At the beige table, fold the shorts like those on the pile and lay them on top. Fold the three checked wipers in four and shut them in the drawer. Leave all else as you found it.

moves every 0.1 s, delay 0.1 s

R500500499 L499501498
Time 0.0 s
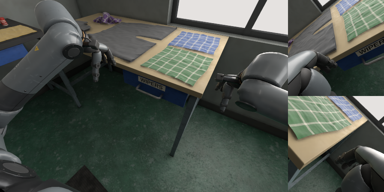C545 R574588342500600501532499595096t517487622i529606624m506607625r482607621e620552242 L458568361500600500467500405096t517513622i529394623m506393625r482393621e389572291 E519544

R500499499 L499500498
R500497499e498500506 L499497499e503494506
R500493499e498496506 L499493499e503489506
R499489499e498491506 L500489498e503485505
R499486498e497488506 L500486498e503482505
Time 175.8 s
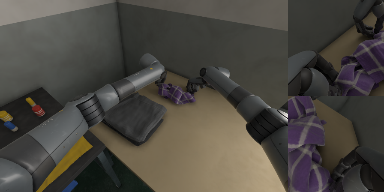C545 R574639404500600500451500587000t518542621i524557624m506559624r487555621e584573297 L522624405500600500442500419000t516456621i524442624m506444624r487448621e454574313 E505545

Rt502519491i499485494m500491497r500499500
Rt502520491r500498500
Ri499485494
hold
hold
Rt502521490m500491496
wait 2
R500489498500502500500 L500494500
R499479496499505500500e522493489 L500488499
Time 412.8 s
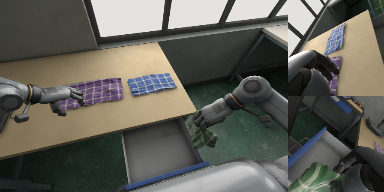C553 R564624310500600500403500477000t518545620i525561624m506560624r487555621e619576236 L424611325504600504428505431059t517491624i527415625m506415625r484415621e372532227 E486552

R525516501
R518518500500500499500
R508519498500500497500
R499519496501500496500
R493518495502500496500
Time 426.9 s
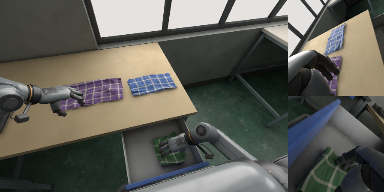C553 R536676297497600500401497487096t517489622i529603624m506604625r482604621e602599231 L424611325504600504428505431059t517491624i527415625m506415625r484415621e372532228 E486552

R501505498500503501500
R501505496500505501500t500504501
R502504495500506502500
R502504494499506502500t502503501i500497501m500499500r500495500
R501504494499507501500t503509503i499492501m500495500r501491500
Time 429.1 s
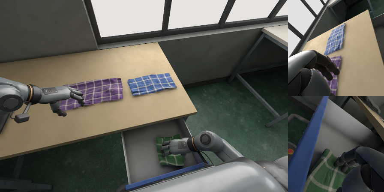C553 R536676294495600501401495510090t513491623i528597625m506598625r483592621e600597221 L424611325504600504428505431059t517491624i527415625m506415625r484415621e372532228 E486552

R501505497t503502501
hold
hold
hold
hold
hold
hold
hold
hold
hold
hold
hold
hold
hold
hold
hold
Rt503502501
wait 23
R502504498498500501500
R502503498496499501500
R502503497496499502500
R503503495496498502500
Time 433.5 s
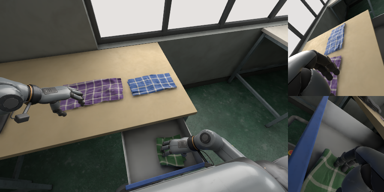C553 R537675294495600498401495509090t515491623i528597625m506598625r483592621e600597222 L424611325504600504428505431059t517491624i527415625m506415625r484415621e372532228 E486552

R503503493496498501500
R504503492496498501500
R504503491497498501500
R504503492497498501500
R503503492
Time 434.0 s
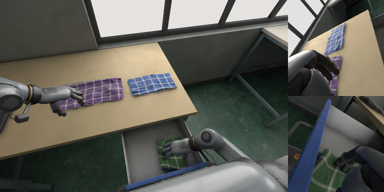C553 R538675291495599491400495506090t515491623i528597625m506598625r483592621e602597223 L424611325504600504428505431059t517491624i527415625m506415625r484415621e372532227 E486552

R503504492498499501500
R503504492499499501500
R503504492499499501500
R503504493499499501500
R503504493499499501500
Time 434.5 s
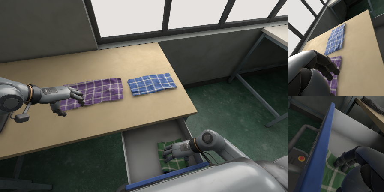C553 R539675288495599489400495503090t515491623i528597625m506598625r483592621e602596223 L424611325504600504428505431059t517491624i527415625m506415625r484415621e372532228 E486552

R503504494
hold
hold
hold
hold
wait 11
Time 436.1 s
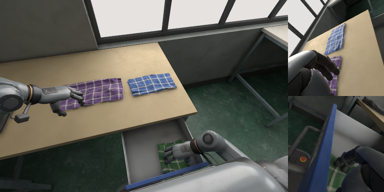C553 R539675287495599488400495503090t516491623i528597625m506598624r483592621e603595222 L424611325504600504428505431059t517491624i527415625m506415625r484415621e372532228 E486552

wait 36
R502503501501499501500
R502503505502498500500
R503504507502498500500
R503504507502498501500
R503503508502497501500
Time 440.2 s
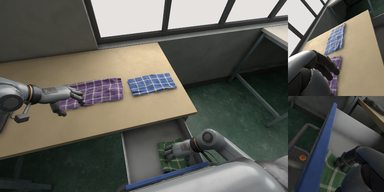C553 R540675289495599490400495500090t518491623i528597625m506598624r483592621e603596224 L424611325504600504428505431059t517491624i527415625m506415625r484415621e372532228 E486552

R504503509503497501500
R504503509503497501500
R504503509503497501500
R504504510503496501500e496510515
R505504511504496501500e496510515
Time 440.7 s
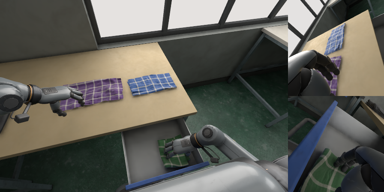C553 R541675295495600495400495494090t518491623i528597625m506598624r483592621e603597228 L424611325504600504428505431059t517491624i527415625m506415625r484415621e372532228 E486552

R505503511504496501500e497509516
R506503510503496501500
R504504506
R502504502
hold
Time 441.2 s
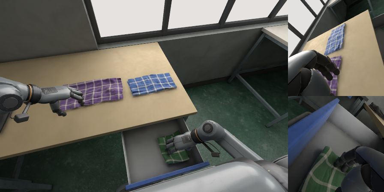C553 R543675299495600499401495489090t517491623i528597625m506598625r483592621e603598230 L424611325504600504428505431059t517491624i527415625m506415625r484415621e372532227 E486552

hold
R498503498
R494503497
R491503497
R491503497500499502500
R495501497500498505500
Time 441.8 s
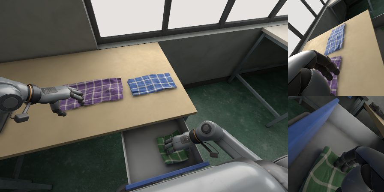C553 R541675299496600499401496489091t516490623i528597625m506598625r483592621e603598230 L424611325504600504428505431059t517491624i527415625m506415625r484415621e372532227 E486552

R500499497499497508500
R502498497499497510500
R502498497499497510500
R501499496499496507500t501502501i500502500m500502500r500503500
R500501496499495503500i500504500m500503500r499507500
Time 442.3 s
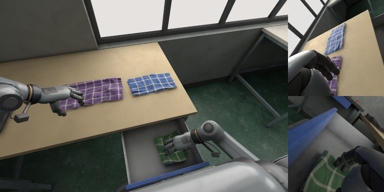C553 R539673298484599498403483484091t516490623i528597625m506598625r483592621e602599230 L424611325504600504428505431059t517491624i527415625m506415625r484415621e372532227 E486552

R500502496499494501500t501498500i501507499m500507500r499512500
R500502495500494501500t501500500i500503499m500503500r499508500
R500502495500495501500t500497499i500504499m500505500r499506500
R500502496500495500500r500504500
R500503497500496497500t501497499
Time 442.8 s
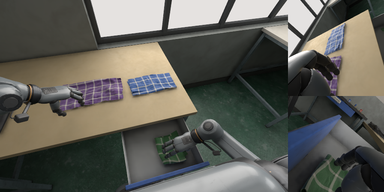C553 R539673296481598495405481475096t517489622i529601625m506604625r482604621e602599232 L424611325504600504428505431059t517491624i527415625m506415625r484415621e372532227 E486552

R499504498502499495500
R498505498502500494500
R499505498502500494500
R500504499502500496500t500501500
hold
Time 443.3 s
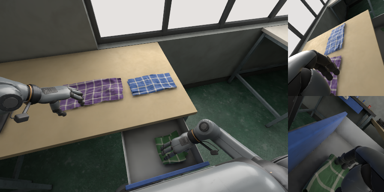C553 R539674296491600497405490472096t517485621i529604624m506607625r482607621e604598234 L424611325504600504428505431059t517491624i527415625m506415625r484415621e372532227 E486552

hold
Rt500502501
Rt500504502i500501500m500498500r500498500
R502501499
R503502500499500501500t500505502i500498501m500498500r500498500
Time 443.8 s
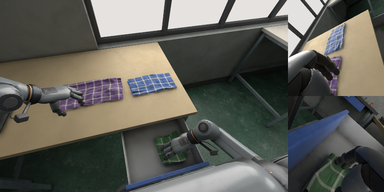C553 R539675296492600498404492471096t517486622i529604624m506606625r482607621e604598234 L424611325504600504428505431059t517491624i527415625m506415625r484415621e372532227 E486552

R503502500499501501500r501494500
R503502500t500512503i500493502m500496500r501494500
R504503500500502501500t500522504i499488503m500492501r501494500
R504503501500502502500t501531504i499485503m500490501r500496500
R503503501499502502500t501529502i499488501m500491500r500497500
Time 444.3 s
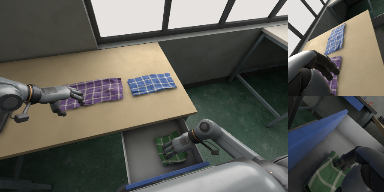C553 R540674296492600498404492473086t516496624i528595627m506601625r483599621e604598234 L424611325504600504428505431059t517491624i527415625m506415625r484415621e372532228 E486552

R503504500499502502500t502521501i500492500r500497500
R503505500499502502500t501513499i500495499m500496500r500497500
R503505500499502502500t501506498i500499499r500497500
R502505500500502502500t501505498i500499499m500498500r500497500
R502504499500502502500t501508497i500497498m500497499r500497500
